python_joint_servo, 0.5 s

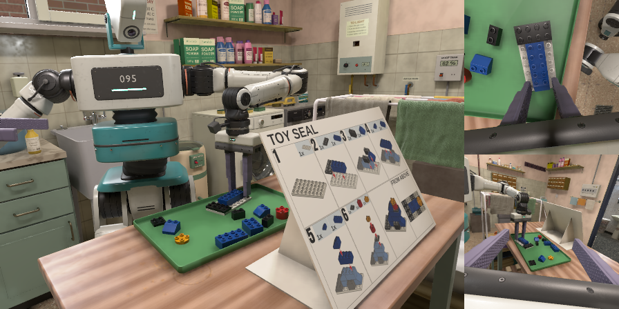R joints 17 48 4 103 -49 80 -60, 424 -192 258, 9 99 -7, 100 -9 0, 128. L joints 84 71 -93 128 -97 84 8, 344 288 32, 0 0 -100, -76 -65 0, 41. Torso joints 332. Base. Camera 1170 96 358, -95 20 -25, 22 98 -4
right.servo_j([0.303, 0.831, 0.063, 1.797, -0.852, 1.401, -1.052])
right.gripper.move(0.128)
left.servo_j([1.462, 1.247, -1.621, 2.241, -1.692, 1.474, 0.136])
left.gripper.move(0.041)
torso.move(0.332)
base.move(0.000, 0.000, 0.000)

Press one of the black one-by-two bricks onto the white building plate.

right.servo_j([0.302, 0.830, 0.063, 1.797, -0.853, 1.401, -1.053])
left.servo_j([1.570, 1.179, -1.592, 2.083, -1.582, 1.551, -0.331])
